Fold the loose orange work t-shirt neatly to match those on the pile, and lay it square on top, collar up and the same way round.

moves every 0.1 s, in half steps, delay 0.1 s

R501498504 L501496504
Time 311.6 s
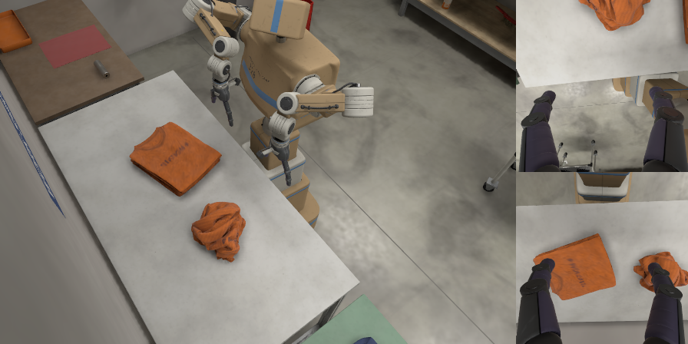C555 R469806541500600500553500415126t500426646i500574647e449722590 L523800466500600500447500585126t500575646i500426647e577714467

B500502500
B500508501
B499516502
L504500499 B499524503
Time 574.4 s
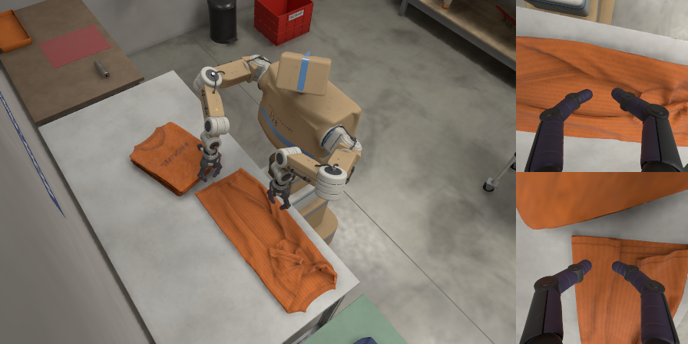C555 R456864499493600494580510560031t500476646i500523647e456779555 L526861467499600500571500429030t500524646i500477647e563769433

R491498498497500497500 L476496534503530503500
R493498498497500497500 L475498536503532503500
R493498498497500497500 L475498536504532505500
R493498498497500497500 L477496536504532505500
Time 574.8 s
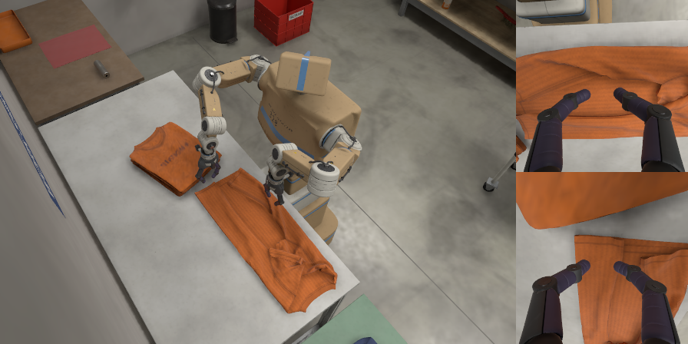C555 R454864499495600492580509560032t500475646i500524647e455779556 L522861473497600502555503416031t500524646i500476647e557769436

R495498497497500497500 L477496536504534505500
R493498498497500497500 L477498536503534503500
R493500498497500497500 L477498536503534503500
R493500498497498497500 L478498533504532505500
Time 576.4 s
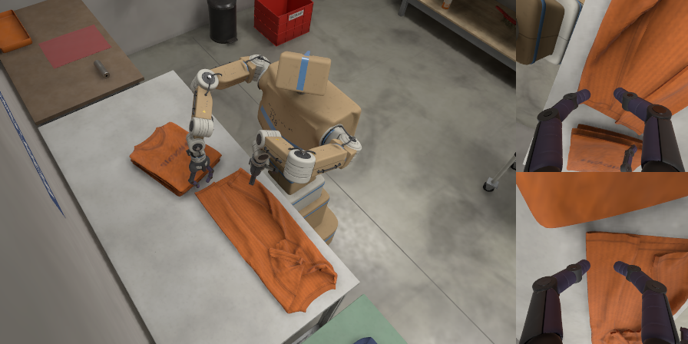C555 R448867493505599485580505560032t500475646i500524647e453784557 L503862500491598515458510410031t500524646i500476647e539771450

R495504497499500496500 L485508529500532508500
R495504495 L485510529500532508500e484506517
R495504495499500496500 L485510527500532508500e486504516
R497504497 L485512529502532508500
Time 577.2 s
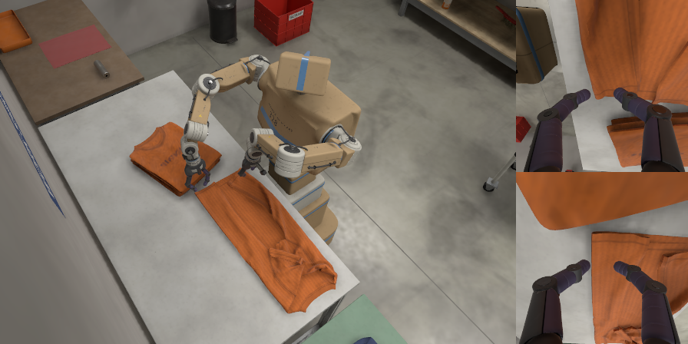C555 R445870491510598484580501560032t500475646i500524647e454787554 L497867511489597520422504438031t500524646i500476647e532774457

R497506497499500496500 L491514526500532508500
R497504497 L493512521500526506500
R498502499499500498500 L496508514502518506500
L498502507501508504500
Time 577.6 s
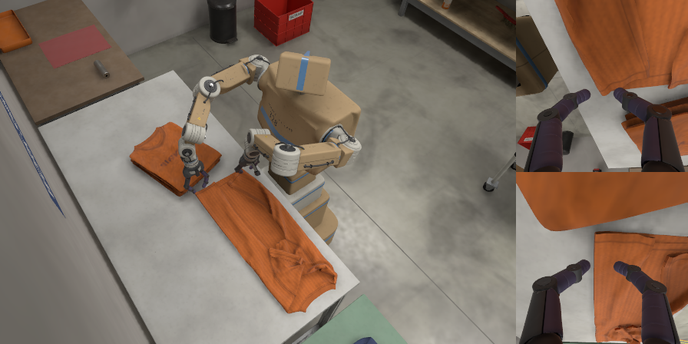C555 R444871490513598483580500560032t500475646i500524647e455789553 L495870516489597523411500454031t500524646i500476647e530777459

hold
R503498503
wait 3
R503498503
hold
hold
R503502503 L500502506
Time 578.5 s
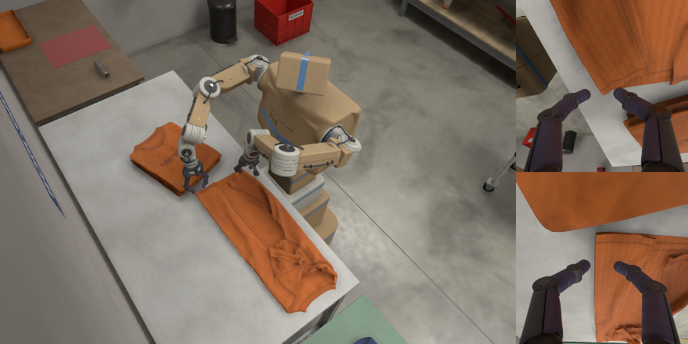C555 R444871490513598483580500560032t500475646i500524647e455789553 L494871516488597523411500454031t500524646i500476647e529777459

R501508502 L498508513
R500514500 L495516520
R498520501 L496522522
R498522501 L496526522
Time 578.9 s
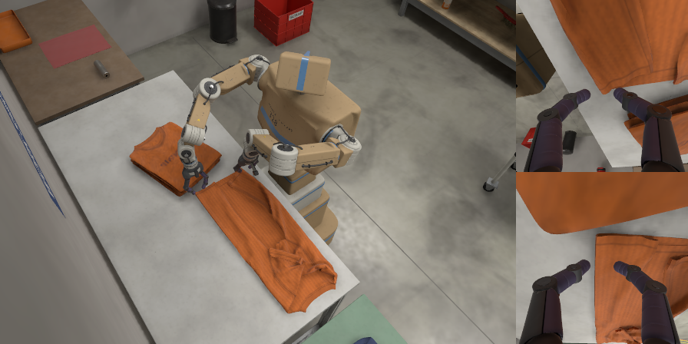C555 R444874490513598483580500560032t500475646i500524647e455792552 L493873519488597523411500454031t500524646i500476647e527780462

R500526500 L495530520
R500528500 L497532511
R501530502 L501532504
R503526503 L502524499
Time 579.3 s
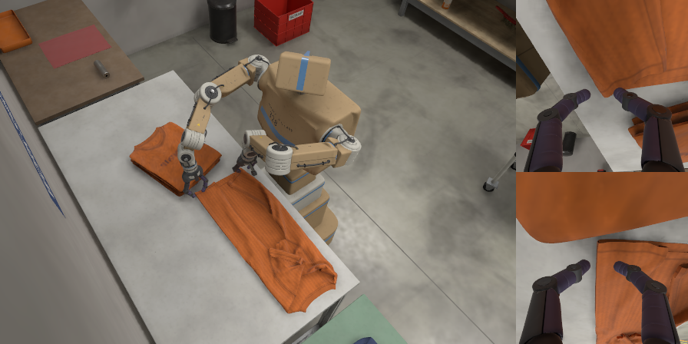C555 R443880489513598484580500560032t500475646i500524647e456796551 L492880522488597523411500455031t500524646i500476647e524785465

R505518503 L502516501
L502508501
R502500501
hold
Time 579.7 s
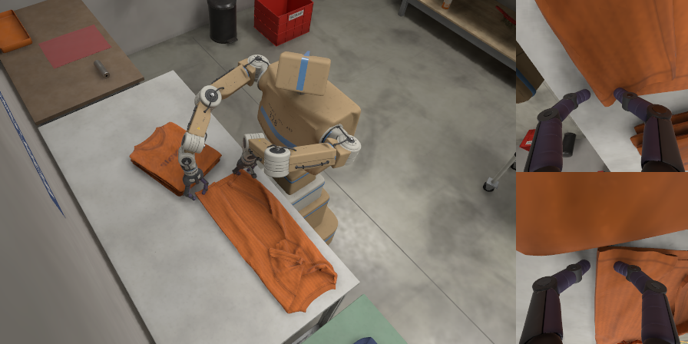C555 R443884489513598483580500560032t500475646i500524647e456798550 L492884522488597523411500454031t500524646i500476647e523787465

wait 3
R503498503
R503500503 L502500499
R503502503
R503502503 L502500501
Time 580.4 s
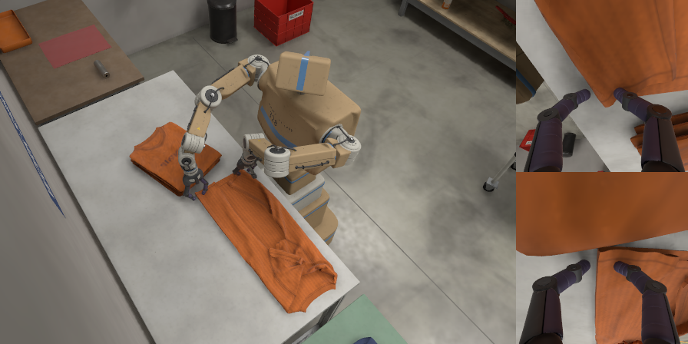C555 R443884489513598483580500560032t500475646i500524647e456798550 L492884522488597523411500454031t500524646i500476647e523787465

R503502503 L502500501
hold
L502500499
hold
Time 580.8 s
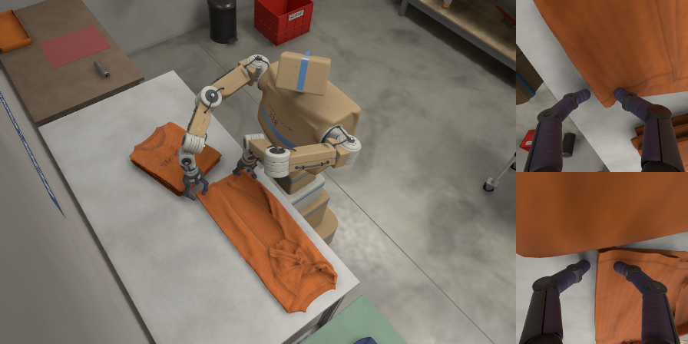C555 R443885489513598483580500560032t500475646i500524646e456799550 L492884522488597523411500455032t500524646i500476647e523788465

hold
L501498502
hold
hold
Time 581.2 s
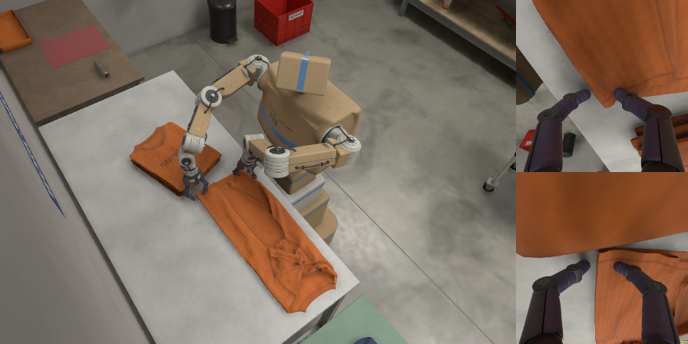C555 R443885489513598483580500560032t500475646i500524646e456799550 L492885522488597523411500454031t500524646i500476647e523788465

hold
R502502501 L502500501
hold
L502500499
R503502503 L502500499
hold
L502500501
Ri500501501
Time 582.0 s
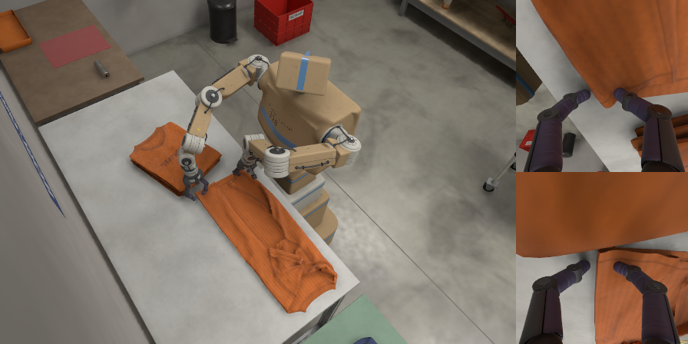C555 R443885489513598483580500560032t500475646i500524646e456799550 L492885522488597523411500454032t500525646i500476647e523788465

Lt500501500
hold
Ri500501502
Rt500506500i500497501 Lt500496500i500505500
Ri500496501
Rt500506500i500495500 Lt500496500i500505500
Rt500506500i500495500 Lt500496500i500505500
Rt500505500i500495500 L502502501t500496500i500505500
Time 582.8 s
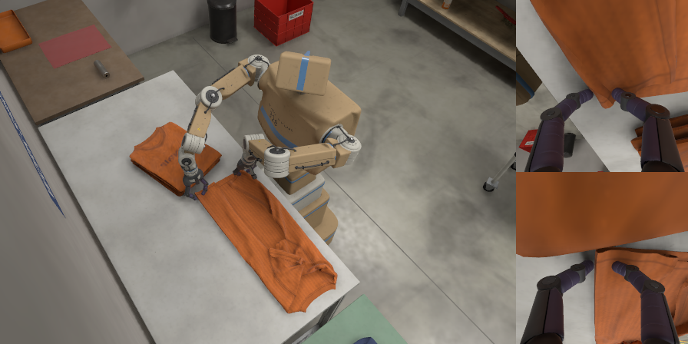C555 R443885489513598484580499560022t500482646i500520646e456799550 L492885522488597523411500454023t500521646i500481647e523788465

Rt500506500i500495500 Lt500496500i500505500
Rt500506500 L502500501t500496500i500505500
Rt500506500i500501500 Lt500496500i500505500
Rt500506499i500501500 Lt500495500i500506500
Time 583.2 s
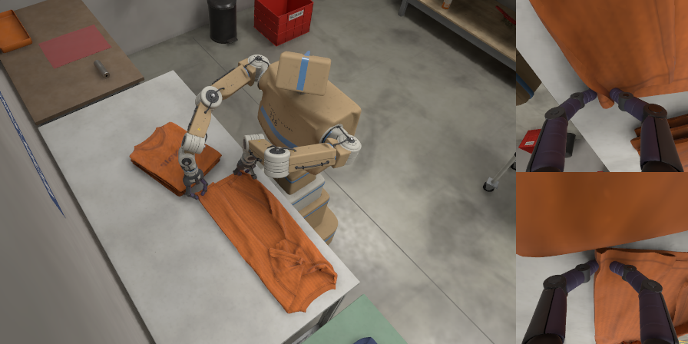C555 R443885489513598484580499560012t500489646i500518646e456799550 L492885522488597523411499454015t500518646i500487647e523788465

Rt500506499 L504502501t500495500i500506500
Rt500506500i500501501 Lt500499500i500506500
Lt500501500i500506500
Rt500505500 Li500507499
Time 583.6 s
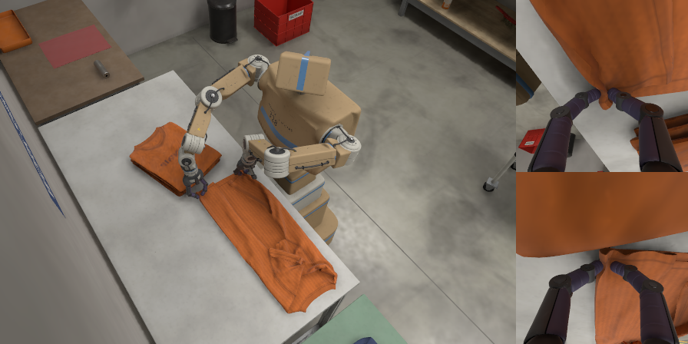C555 R443885489513598483580500560008t500495647i500519646e456799550 L492885522487596523411499454008t500516646i500492648e523788465

Rt500512493i500482493 L502500501i500507499
Rt500523485i500464482 L502500501t500486495i500519490
Rt500528478i500455470 L502502501t500474487i500533476
Ri500457472 Lt500466480i500542463
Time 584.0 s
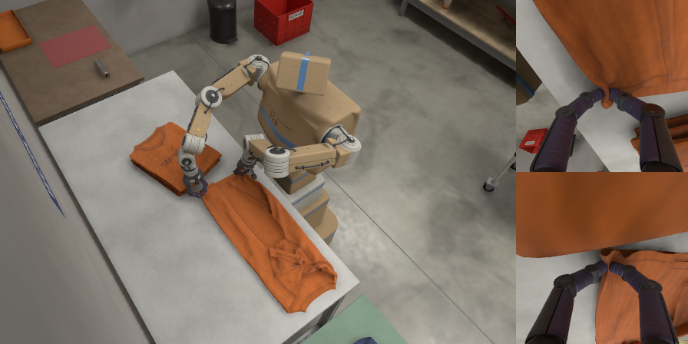C555 R443885489513598483580500560000t500500644i500516645e456799550 L492885522488597523411500454001t500516646i500498647e523788465

hold
hold
R503502503t500527480
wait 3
L502502501
hold
R503504503
hold
R501502504
hold
hold
R503492503499498502500 L502490501
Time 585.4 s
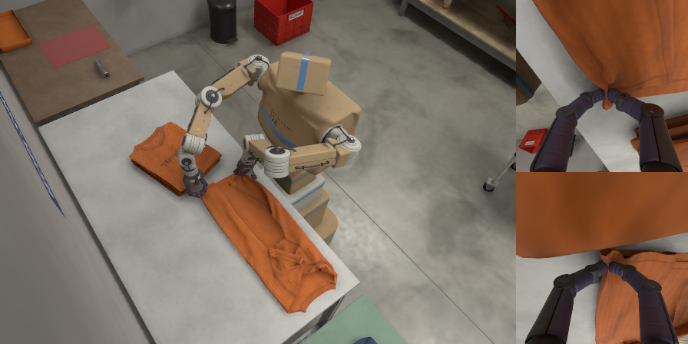C555 R443885489513598483580500560000t500500644i500516645e456799550 L492885522488596523411500454000t500515645i500498646e523788465

R501480502497496505500 L501478502501498502500
R498466501495494505500 L496464501501494504500
R496454499495494505500 L494454502501494504500
R496448499493494506500 L488450501501494504500
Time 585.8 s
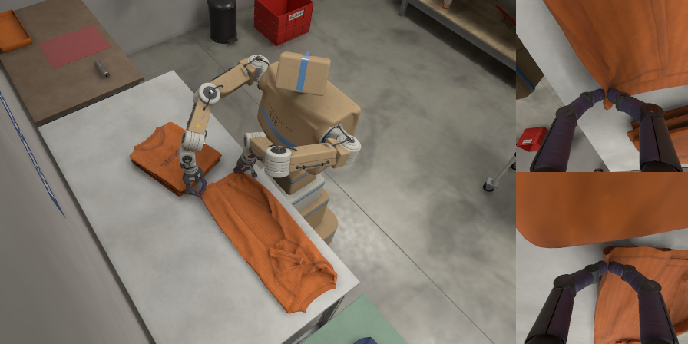C555 R442878489510598481577505563000t500500644i500516645e454794553 L491877522485596523413498451000t500515645i500498646e525784464

R493452498494492508500 L486452502501492504500
R488454495493490512500 L480454502502488506500
R488456489493486519500 L474458503500486508500
R486462487493486521500 L469462507500486508500
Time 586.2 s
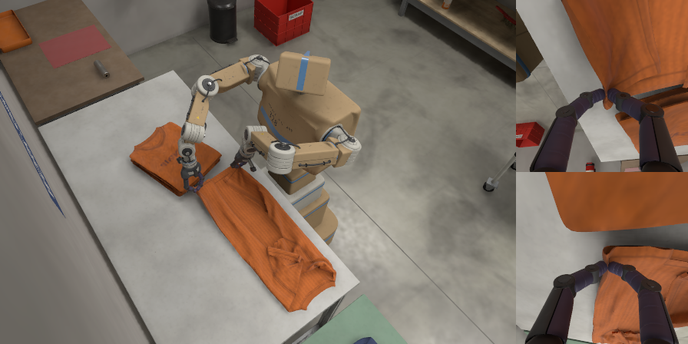C555 R439869486501597476570516569000t500500644i500515645e453787555 L485868522478595522417494444000t500515645i500498646e526779464

R484466488493488519500 L465466508500486508500
R484468486492490517500 L462468507500488508500
R483470484494490514500 L462470505500488506500
R481472483496490514500 L460472505500490506500
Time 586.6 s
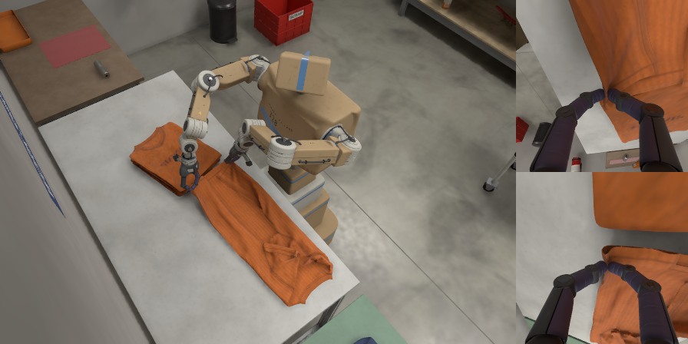C555 R435863483493596472563526573000t500500644i500515645e454783556 L478863523473594520422491438000t500515645i500498646e526776468

R481474485496492514500 L460474507500490506500
R486478487495494512500 L468478505500492506500
R491482492496496509500 L478484504499494504500
R497490497497498505500 L490490503
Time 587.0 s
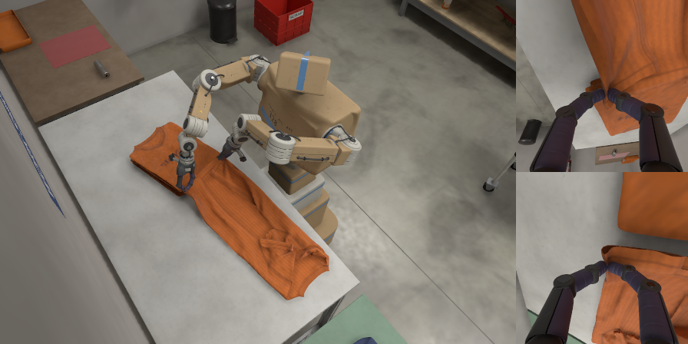C555 R431859480487594469558533575000t500500644i500515645e456781555 L471859524468593518426488433000t500515645i500498646e525775471

L498494501
R502498501
hold
hold
hold
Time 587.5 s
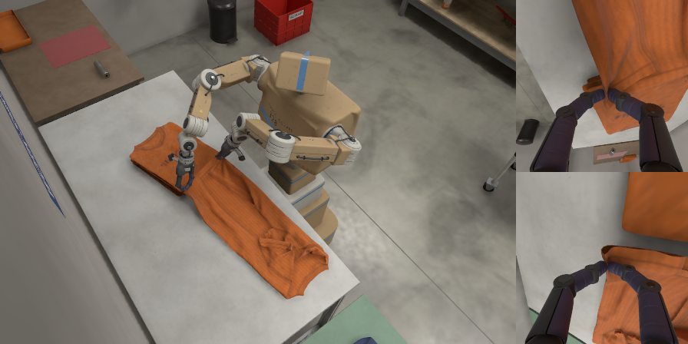C555 R431859480486594468557534575000t500500644i500515645e456781555 L470858524468593518427488433000t500515645i500498646e525775472

hold
L502498501
hold
B501495500
B502485500
B504474500
B506464500
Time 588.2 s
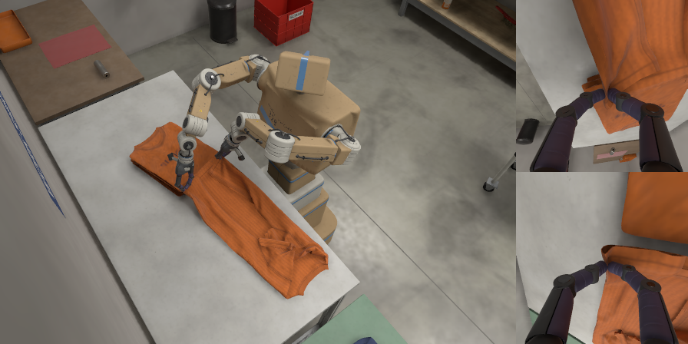C555 R429859482486594469557534575000t500500644i500515645e451781559 L468858526468593519427488433000t500515645i500498646e521775476

B507454500
B508447501
B510440501
B511436500
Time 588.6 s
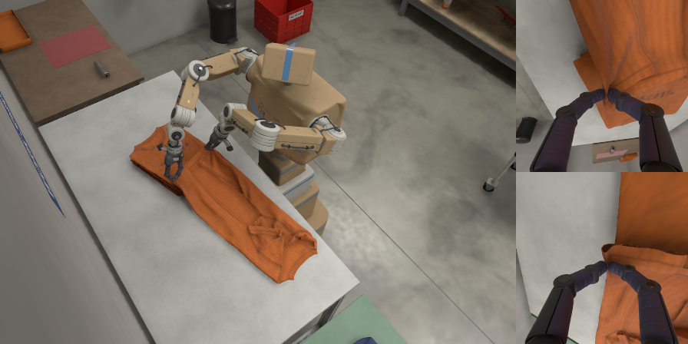C555 R411859499486594468557534575000t500500644i500515645e436781574 L450858543468593518427488433000t500515645i500498646e505775491

B511432500
B510434500
B510434500
B510438500
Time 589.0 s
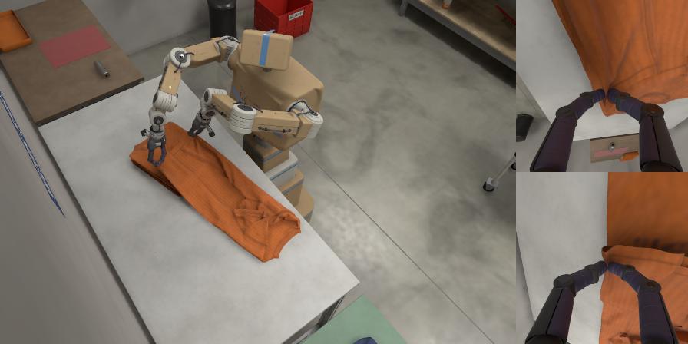C555 R393859517486594468557534575000t500500644i500515645e415781594 L432859561468593518427488433000t500515645i500498646e485775511

B509445501
B508451501
B506461500
B505470500
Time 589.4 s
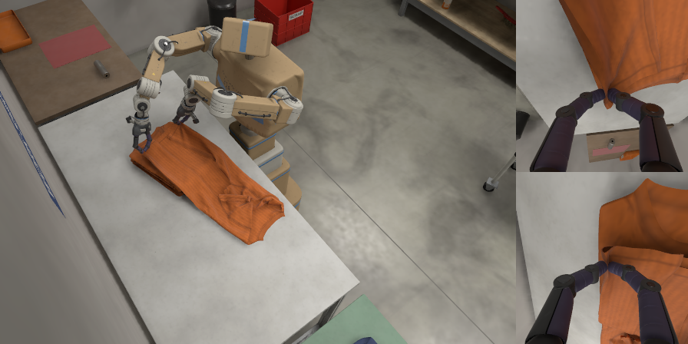C555 R376859532487594468557534575000t500500644i500515645e400781608 L415859576468593518427488433000t500515645i500498646e470775525

B503482500
hold
hold
hold
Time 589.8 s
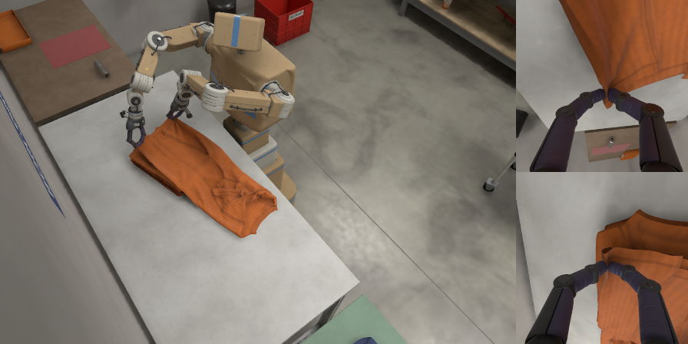C555 R372859537486594468557534575000t500500644i500515645e397781611 L411859581468593518427488433000t500515645i500498646e466774528

hold
R501498504
hold
hold
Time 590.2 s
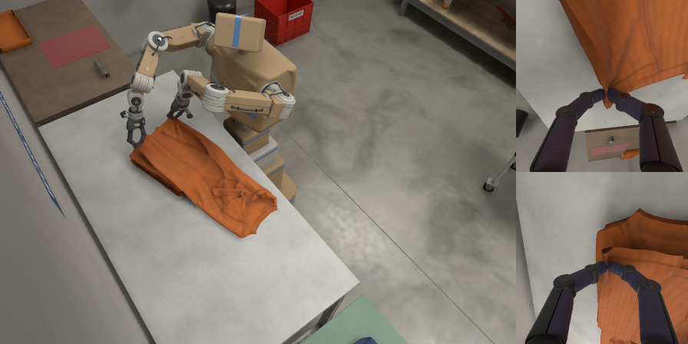C555 R372859537486594468557534575000t500500644i500515645e396781612 L411859581468593518427488433000t500515645i500498646e466775529

L504496499
hold
hold
hold
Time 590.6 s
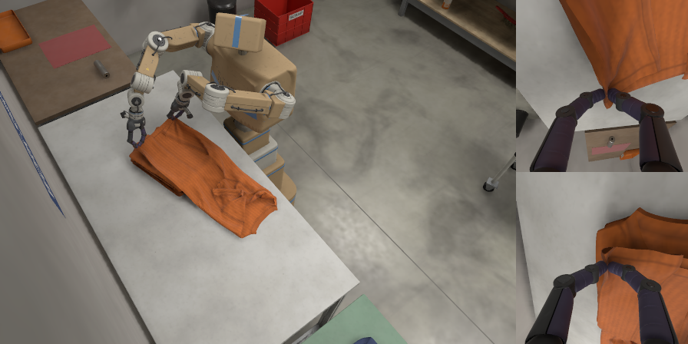C555 R372859537486594468557534575000t500500644i500515645e397781612 L411858581468593518427488433000t500515645i500498646e466775528

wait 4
R498500499 L496502499501500502500
R493504496499500502500 L489506499
R488510493498500507500 L482510497499498504500
R483514490498500507500 L480514495498498507500
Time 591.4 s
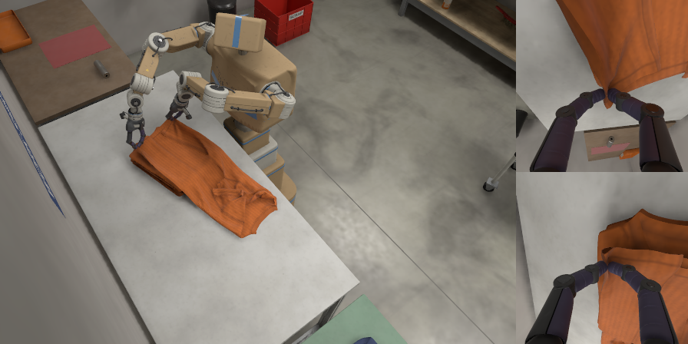C555 R370861535484593467556536575000t500500644i500515645e397783611 L408860580466592518428486432000t500515645i500498646e466776529

R483518490498500507500 L480518495498498509500
R487520489498500509500 L480522497498498509500
R488522493498500507500 L483524499500498506500
R493526496 L487528498
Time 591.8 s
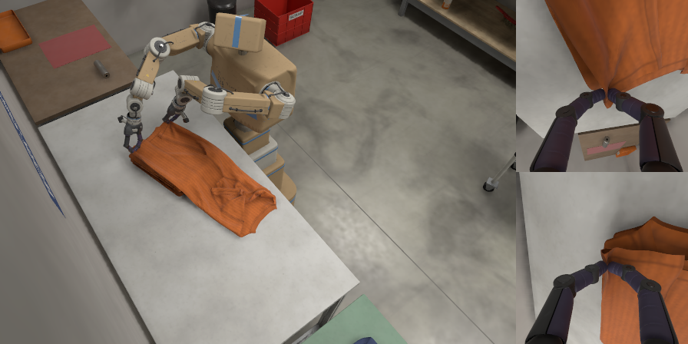C555 R367865533480592467555538574000t500500644i500515645e398787608 L404865579462591517429482432000t500515645i500498646e464780530

R494528500 L489528499i500541465
R496528501 L492528500
R498524501 L496522499e493530498
R501522504501500502500 L500516500e494532493
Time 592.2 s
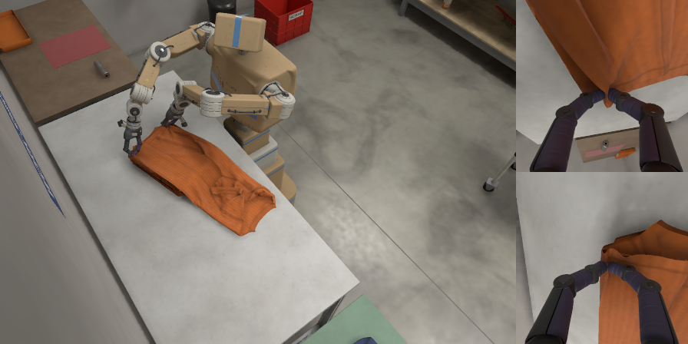C555 R365870532480592466554539574000t500500644i500515644e398791607 L402871579461591517429482432000t500515645i500498646e462785530

L500510500
R501520502
hold
L502504499
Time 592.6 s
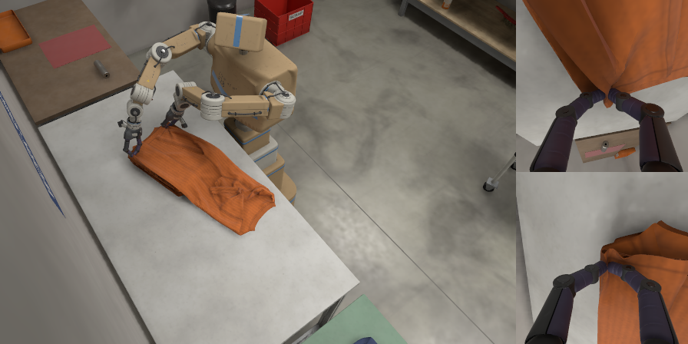C555 R365870532479592466554539574000t500500644i500515644e399791606 L401872579461590517429482432000t500515645i500498646e462787530

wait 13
R503504503t500526481i500460475 L504496501t500468482i500539467
R503490503t500513490i500472486 L504488501t500479489i500525481
R502482501t500491499i500494498 L502484501t500496498i500498497
R502476501t500478502i500507502 L502482501t500507501i500481501
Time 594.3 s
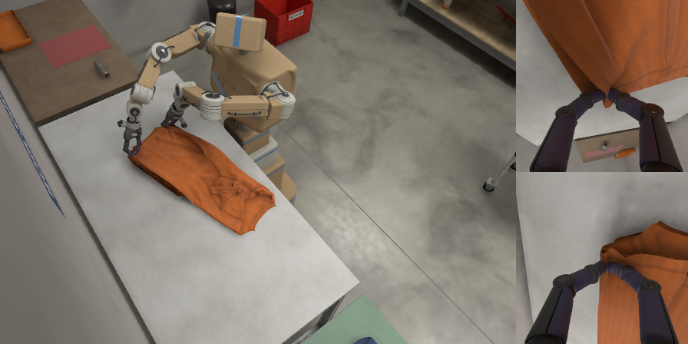C555 R365869532480592467554539575000t500498644i500514644e399790607 L401871579461591517429482432001t500514645i500497646e462786530

R505478503t500477502i500511502 Lt500510501i500480501
Ri500512503 L504494501t500510502i500482502
Rt500495500i500505501 Lt500503501i500493501
Rt500501500 Li500499500
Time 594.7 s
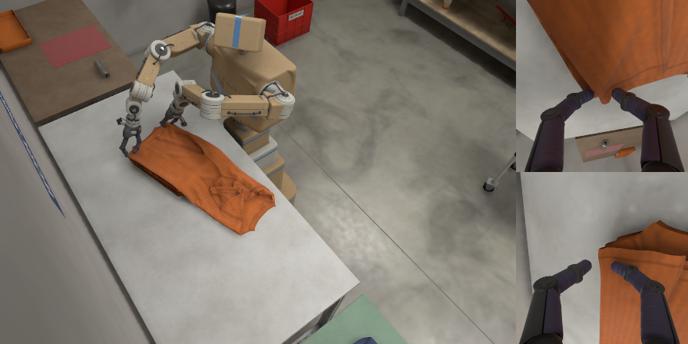C555 R365866532480592466554539574031t500475646i500523647e399788607 L401869579461591517429482432029t500523646i500477647e462785530

Lt500499500
hold
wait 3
R503490503 L504488499
R504482507 L508478498
